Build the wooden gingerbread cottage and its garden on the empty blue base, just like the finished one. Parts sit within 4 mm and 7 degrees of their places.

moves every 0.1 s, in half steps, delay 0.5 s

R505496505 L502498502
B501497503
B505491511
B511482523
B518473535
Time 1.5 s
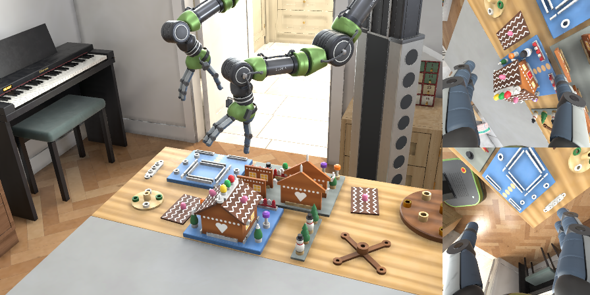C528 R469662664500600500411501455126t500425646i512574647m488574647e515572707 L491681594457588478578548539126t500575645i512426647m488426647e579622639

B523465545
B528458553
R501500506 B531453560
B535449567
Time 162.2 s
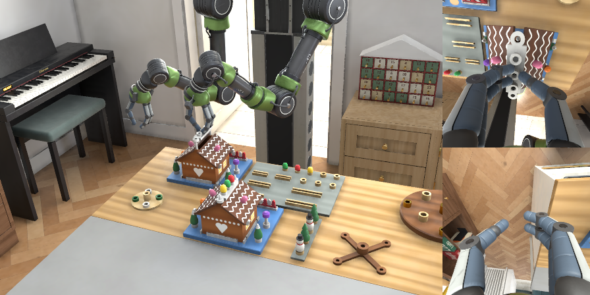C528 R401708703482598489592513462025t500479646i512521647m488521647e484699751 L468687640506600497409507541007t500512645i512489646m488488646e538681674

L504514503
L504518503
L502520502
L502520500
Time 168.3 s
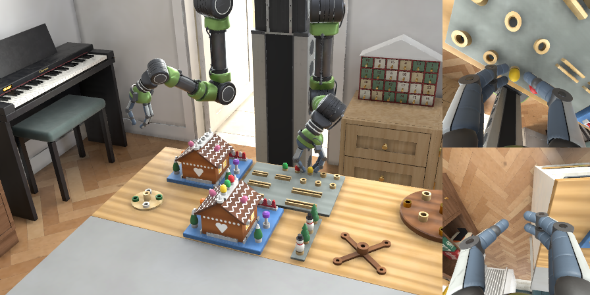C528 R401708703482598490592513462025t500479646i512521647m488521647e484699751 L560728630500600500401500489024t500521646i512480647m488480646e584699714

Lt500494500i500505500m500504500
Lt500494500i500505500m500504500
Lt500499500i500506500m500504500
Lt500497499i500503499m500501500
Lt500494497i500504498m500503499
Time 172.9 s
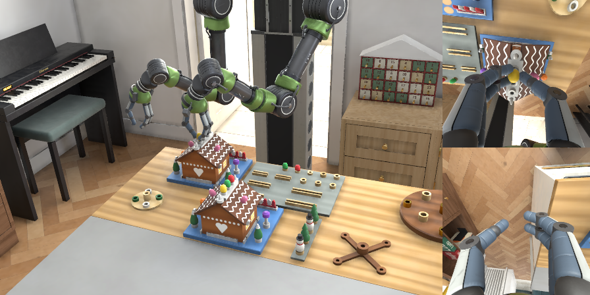C528 R401708703482598489592513462025t500479646i512521647m488521647e484699751 L465691633502600499408502540009t500512645i512487646m488485646e538680671

L502500500t500497499i500503499m500504499
L502498500t500500501i500500501m500501500
Lt500501500i500498500m500498500
L504494501t500502500i500497500m500497500
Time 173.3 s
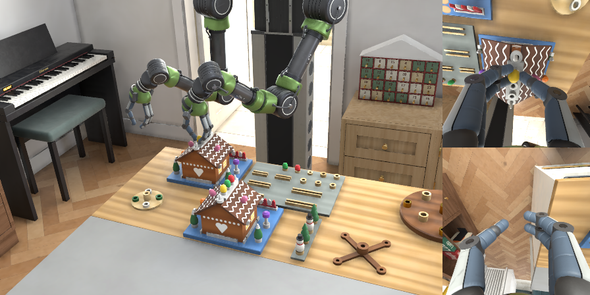C528 R401708703482598489592513462025t500479646i512521647m488521647e484699751 L465693633502600499408502540009t500512645i512487646m488485646e539681672

L504478501t500503499i500496499m500496500
L510460502500496500500t500506500i500495500m500495500
L536446502500490500500t500506500m500497500
L569444502500484500500m500499500
L603462502500480500500
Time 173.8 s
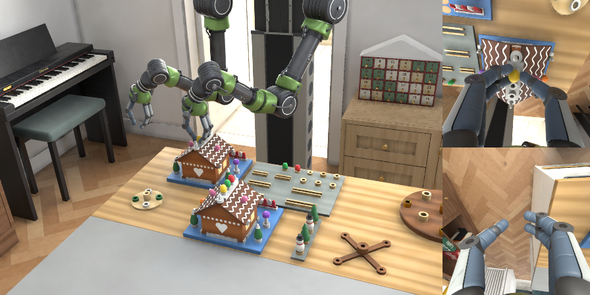C528 R401708703482598489592513462025t500479646i512521647m488521647e484699751 L465692633502600499408502540012t500514646i512486647m488484647e539681671

L626488502500478500500
L637514504500478500500
L639530505502478500500
L639542505502480500500
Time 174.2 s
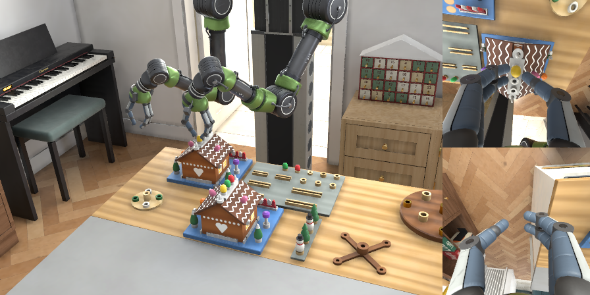C528 R401708703482598489592513462025t500479646i512521647m488521647e484699751 L468686633502600499407502537022t500520645i512481647m488480647e540680670

L637548504500482500500
L633554504500482498500
L631556503500482498500
L630560503500480498500
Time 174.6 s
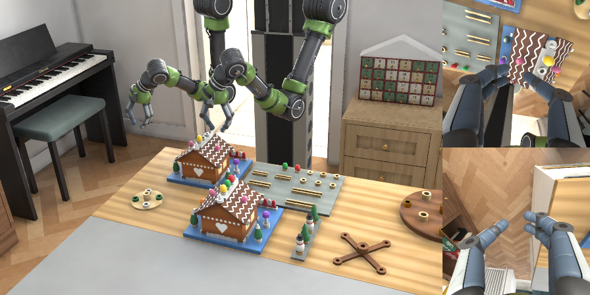C528 R401708703482598489592513462025t500479646i512521647m488521647e484699751 L488684634501600499403502525023t500521645i512480647m488480646e552688674

L627564504500482500500
L625570504500480500500
L621574505500480500500
L613578504500480500500
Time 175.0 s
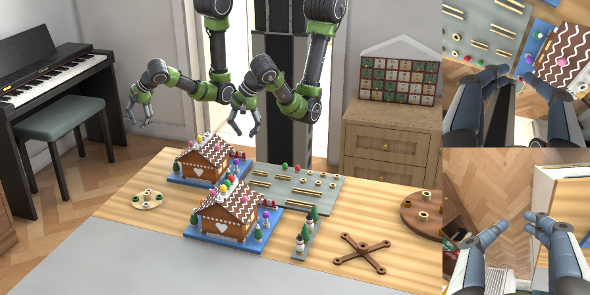C528 R401708703482598489592513462025t500479646i512521647m488521647e484699751 L511693634501600500401501514024t500521645i512480647m488480646e569695684

L599580505500480500500
L570572504500484500500
L542560503498488498500
L520538502498492498500
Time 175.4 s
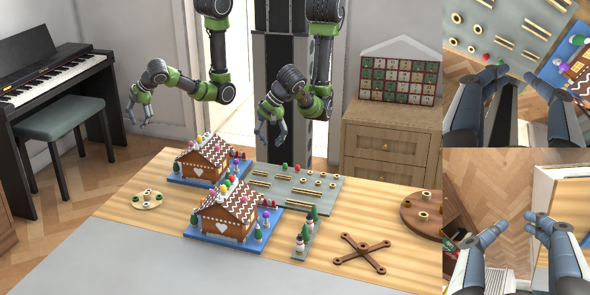C528 R401708703482598489592513462025t500479646i512521647m488521647e484699751 L533704634500600500400500503024t500521645i512480647m488480646e581699699

hold
hold
hold
hold
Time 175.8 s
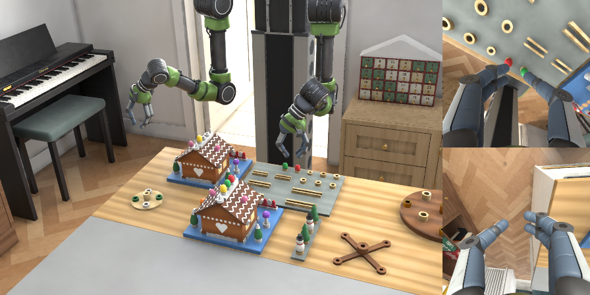C528 R401708703482598489592513462025t500479646i512521647m488521647e484699751 L548717635500600501400500492024t500521645i512480647m488480646e585699712

L502514502500500502500
L502530500
L502540500
L502538502
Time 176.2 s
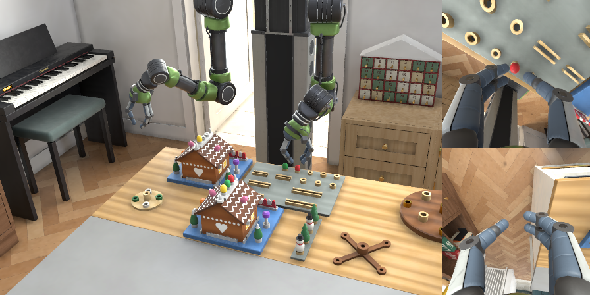C528 R401708703482598490592513462025t500479646i512521647m488521647e484699751 L550721635501600500401501489024t500521645i512480647m488480646e586699714

L500526502
hold
hold
L502500502
hold
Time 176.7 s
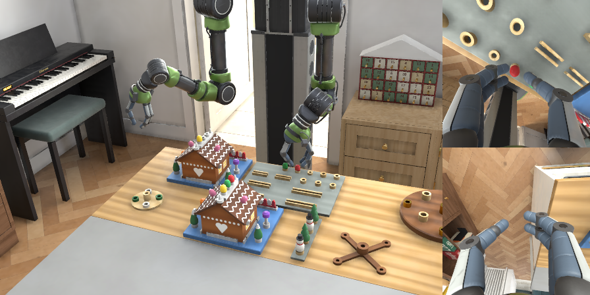C528 R401708703482598489592513462025t500479646i512521647m488521647e484699751 L550725635500600500401500489024t500521645i512480647m488480646e586698716

hold
hold
Lt500496500i500504500m500504500
Lt500495500i500505500m500505500
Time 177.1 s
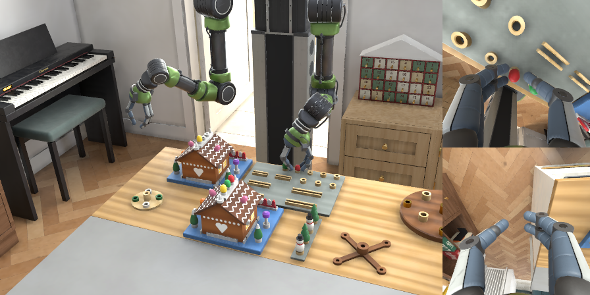C528 R401708703482598490592513462025t500479646i512521647m488521647e484699751 L550728635500600500401500489024t500521645i512480647m488480646e586698717

Li500505500m500505500
Lt500495500i500505500m500505500
Lt500495500i500505500m500505500
Lt500498500i500505500m500505500
Lt500498499i500502499m500501499
Lt500495498i500504498m500503498
Lt500491496i500506497m500505497
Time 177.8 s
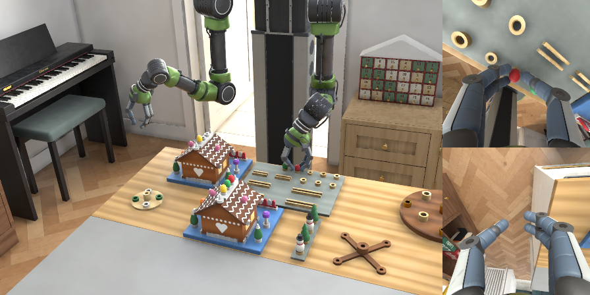C528 R401708703482598490592513462025t500479646i512521647m488521647e484699751 L550728635500600500401500489014t500516645i512485647m488485647e586698717

hold
L502496502i500507497m500506498
L500482502
L496464501
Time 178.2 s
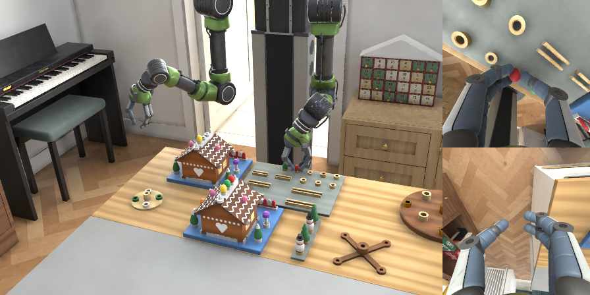C528 R401708703482598490592513462025t500479646i512521647m488521647e484699751 L550728635500600500401500489011t500515646i512487647m488487647e586698717

L475442504500502500500
L452424508500506500500
L425418513500508500500
L406418514500508500500
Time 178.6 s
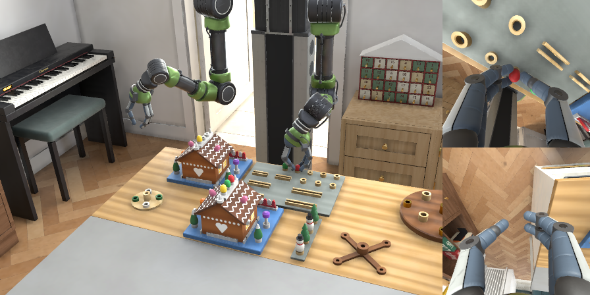C528 R401708703482598490592513462025t500479646i512521647m488521647e484699751 L550728635500600500401500489009t500513645i512487647m488487646e586698717

L396422516500506500500
L389426517500506500500
L385430518500506500500
L383434520502506500500
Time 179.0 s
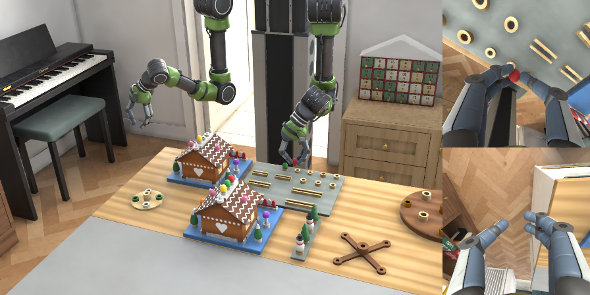C528 R401708703482598490592513462025t500479646i512521647m488521647e484699751 L545718635500600500400500491009t500513645i512487646m488487646e585699710

L381438519502506500500
L381440519502506500500
L381442519500506502500
L379446519500506502500
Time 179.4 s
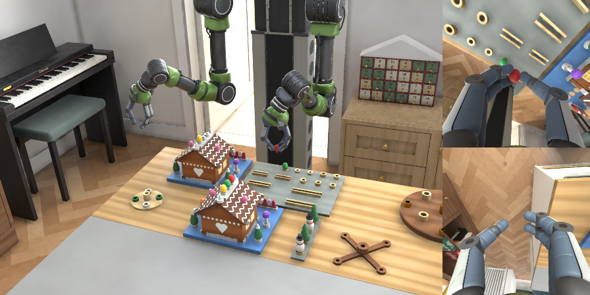C528 R401708703482598490592513462025t500479646i512521647m488521647e484699751 L527705638501600500400501495009t500513645i512487646m488487646e579699698

L377450519500506500500
L377456519500508500500
L379466519500508500500
L387480518500508502500
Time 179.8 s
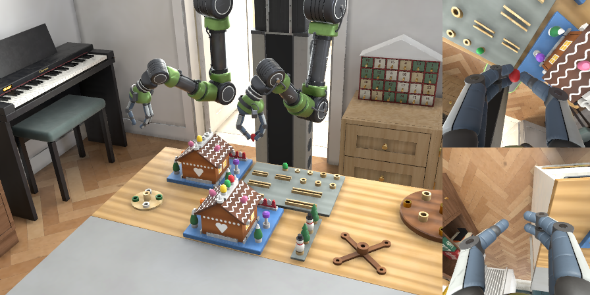C528 R401708703482598490592513462025t500479646i512521647m488521647e484699751 L504693641501600500400501499009t500513645i512487646m488487646e565695686

L416500513500506502500
L452518510500504502500
L481520505
hold
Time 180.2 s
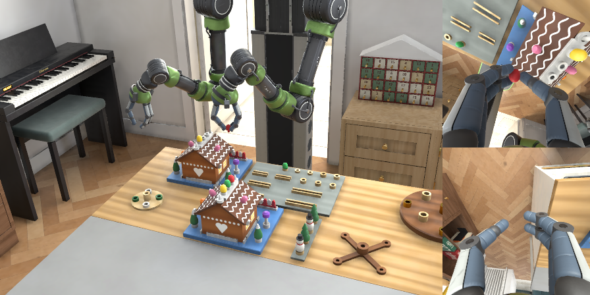C528 R401708703482598490592513462025t500479646i512521647m488521647e484699751 L485687644502600500400502503009t500513645i512487646m488487646e550689680

hold
hold
hold
hold
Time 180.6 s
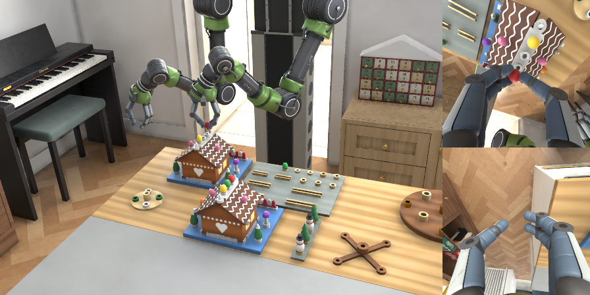C528 R401708703482598489592513462025t500479646i512521647m488521647e484699751 L471687646502600500400502506009t500513645i512487646m488487646e544686680

hold
hold
L504498501
hold
hold
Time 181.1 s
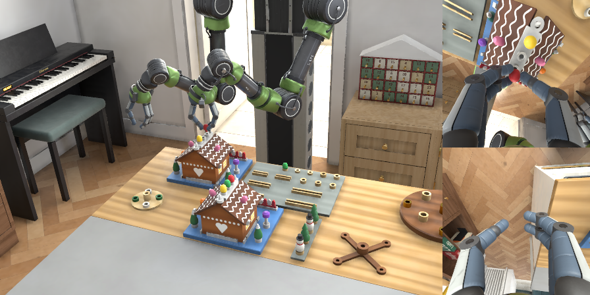C528 R401708703482598489592513462025t500479646i512521647m488521647e484699751 L471688646501600500400501506009t500513645i512487646m488487646e544687680

L504504501
L504510503
L504516503
L504516503
L502518502
L502516502
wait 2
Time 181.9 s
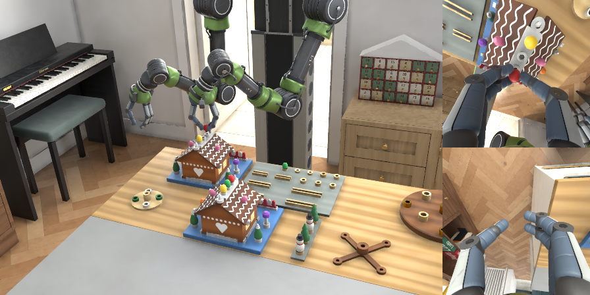C528 R401708703482598489592513462025t500479646i512521647m488521647e484699751 L471689646502600500400502506009t500513645i512487646m488487646e545687681

L502502500
hold
hold
L504498501t500495499i500506498m500504499
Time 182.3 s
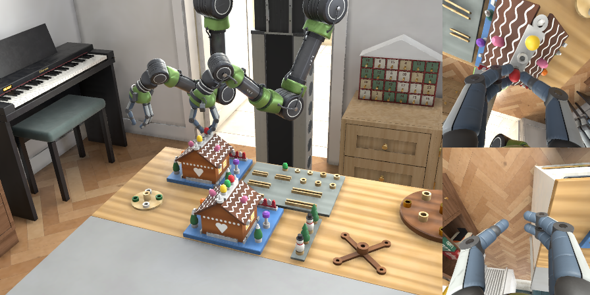C528 R401708703482598489592513462025t500479646i512521647m488521647e484699751 L471692646502600500400502506009t500513645i512487646m488487646e546688682

Lt500498500i500502500m500501500
L502496500t500501500i500499500m500499500
L502494500t500502500i500498500m500498500
L504480501t500503500i500497500m500497500
L508462501t500504500i500496500m500496500
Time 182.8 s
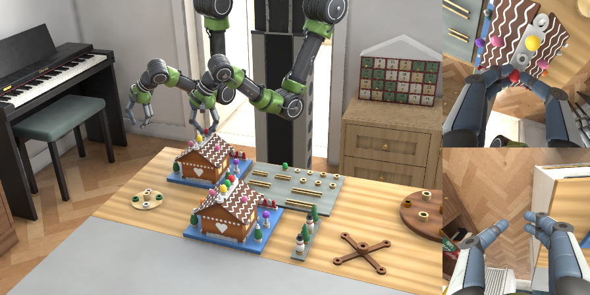C528 R401708703482598489592513462025t500479646i512521647m488521647e484699751 L471692646502600500400502506009t500514645i512487646m488487646e546688682

L533446500t500504500i500495500m500495500
L562442495
L597466491t500502500
L622496489
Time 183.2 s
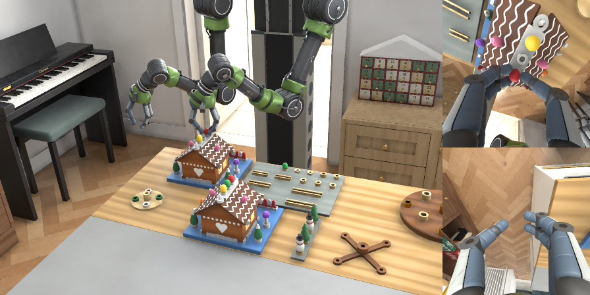C528 R401708703482598489592513462025t500479646i512521647m488521647e484699751 L471691646502600500400502506015t500517645i512484647m488485646e546688681

L632524489t500501500
L634542489
L630554491
L626560490
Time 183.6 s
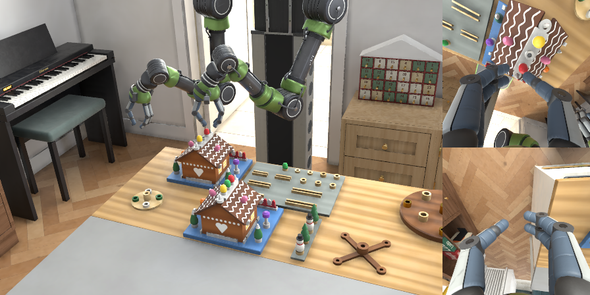C528 R401708703482598489592513462025t500479646i512521647m488521647e484699751 L482683645501600500400501506023t500520645i512480647m488480646e547688679

L623566492500502500500
L619572491
L617578493
L611582491
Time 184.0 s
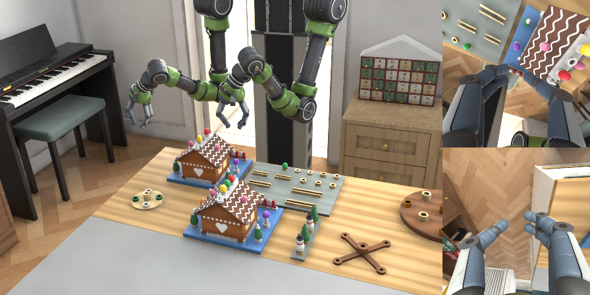C528 R401708703482598489592513462025t500479646i512521647m488521647e484699751 L501689643501600500400501506023t500521645i512480647m488480646e562694684

L603586492
L589586493
L563576497
L537562498
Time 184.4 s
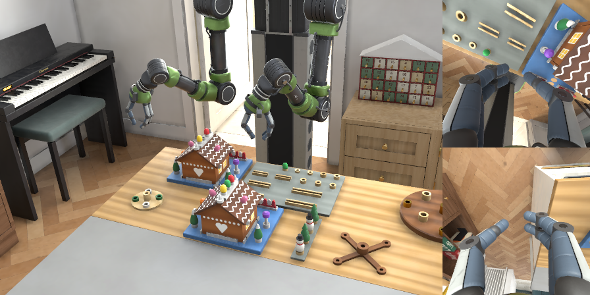C528 R401708703482598489592513462025t500479646i512521647m488521647e484699751 L524703641500600500400500507024t500521645i512480647m488480646e577698696

L516538501498500500500
hold
hold
hold
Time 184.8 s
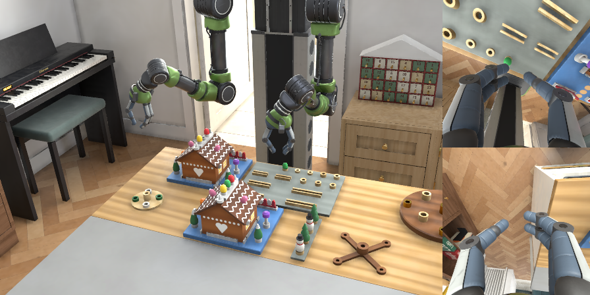C528 R401708703482598489592513462025t500479646i512521647m488521647e484699751 L537715640500600500400500507024t500521645i512480647m488480646e585699709

hold
hold
hold
L500500502
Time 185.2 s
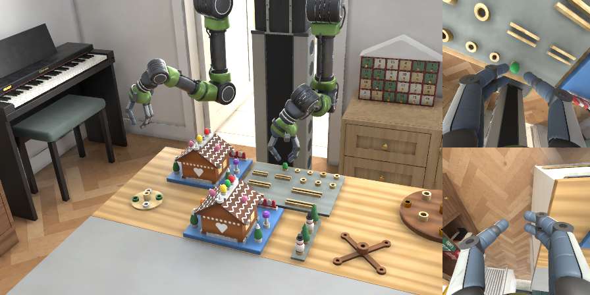C528 R401708703482598490592513462025t500479646i512521647m488521647e484699751 L539720640501600500400501507024t500521645i512480647m488480646e586699712

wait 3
L502514500500498502500
L502530500
L502540500
L500540500
L500526500
hold
L502504502
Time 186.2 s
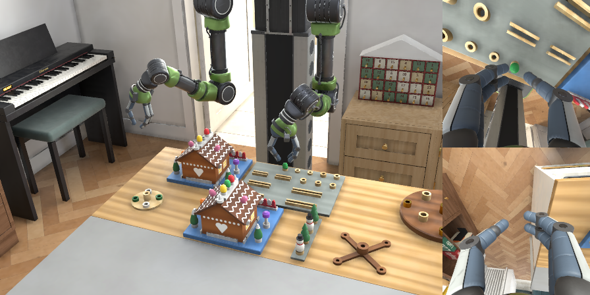C528 R401708703482598490592513462025t500479646i512521647m488521647e484699751 L539722640500600500400500507024t500521645i512480647m488480646e587699713

L502500502
hold
hold
Lt500495500i500506500m500505500
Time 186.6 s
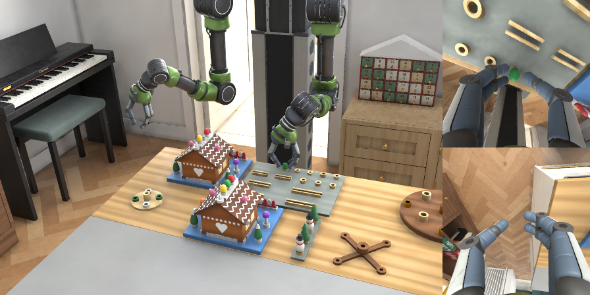C528 R401708703482598490592513462025t500479646i512521647m488521647e484699751 L539728639500600500400500506024t500521645i512480647m488480646e587698715

hold
Lt500495500i500506500
Lt500495500i500506500m500505500
Lt500495500i500506500m500505500
Lt500501500i500501500m500502500
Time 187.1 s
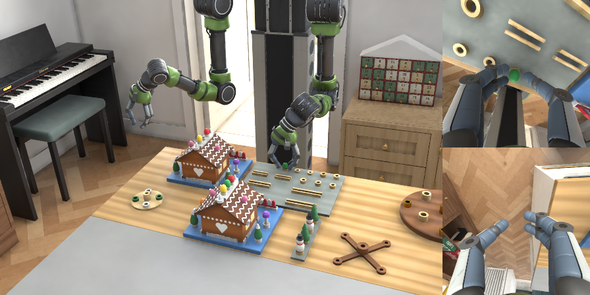C528 R401708703482598489592513462025t500479646i512521647m488521647e484699751 L539728640500600500400500506023t500521645i512480647m488480646e588698715

L502500502502500500500t500497499i500503499m500502499
Lt500493497i500505497m500504498
Lt500490496i500507497m500506497
hold
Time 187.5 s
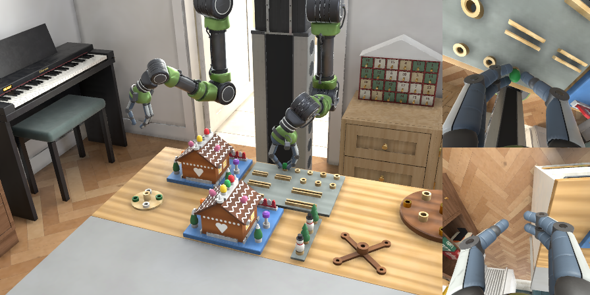C528 R401708703482598490592513462025t500479646i512521647m488521647e484699751 L539728640500600500400500506012t500515646i512487647m488486647e588698715

L500490502m500507498
L500474502i500507497
L494452501498504500500
L482428501500508500500
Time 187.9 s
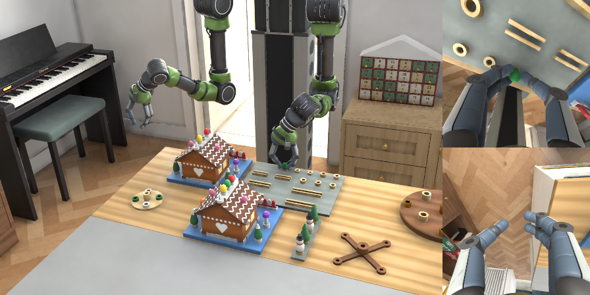C528 R401708703482598490592513462025t500479646i512521647m488521647e484699751 L539728640500600500400500506010t500514645i512488647m488486647e587698715

L461412501500510500500
L439404501500512500500
L420406502500514500500
L406414502500514498500
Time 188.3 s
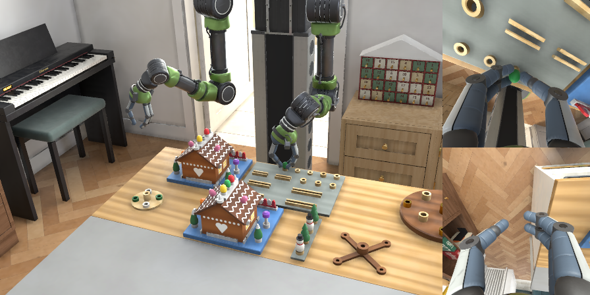C528 R401708703482598490592513462025t500479646i512521647m488521647e484699751 L539726640500600500400500506009t500513645i512488647m488486647e587699713

L398420502500514500500
L392428501500514500500
L390432503500514500500
L388438502500512500500
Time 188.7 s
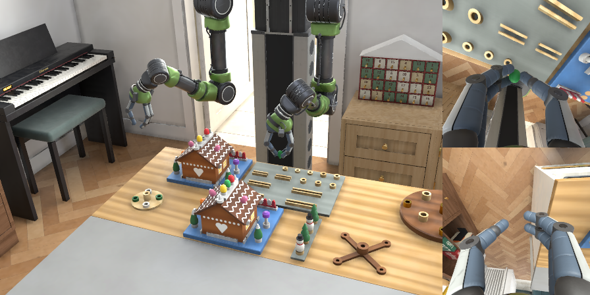C528 R401708703482598490592513462025t500479646i512521647m488521647e484699751 L532711640500600500401500513009t500513645i512488646m488487647e582699702

L384442502500512500500
L382448501500512500500
L380452501500514500500
L380458503500514502500
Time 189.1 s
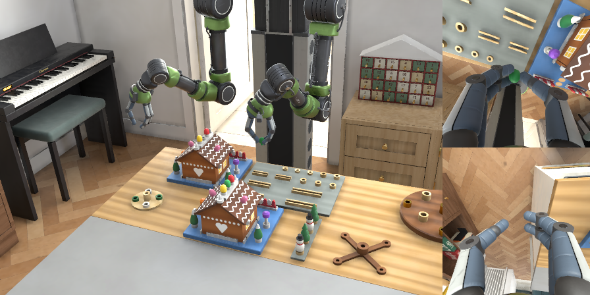C528 R401708703482598490592513462025t500479646i512521647m488521647e484699751 L514698639501600500402501521009t500513645i512488646m488487647e570696688

L382470503500514502500
L386484502500516502500
L406502502500514502500
L439518501500512502500
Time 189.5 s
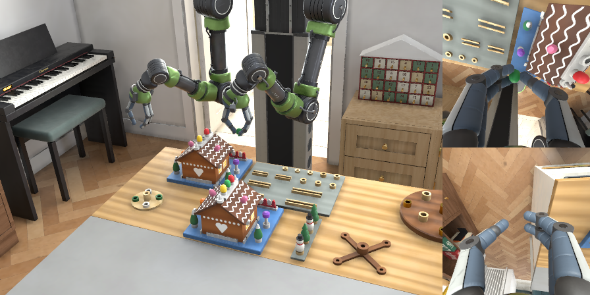C528 R401708703482598490592513462025t500479646i512521647m488521647e484699751 L494689639502600500404502528009t500513645i512488646m488487647e554690678

L471524501
hold
L500508502
hold
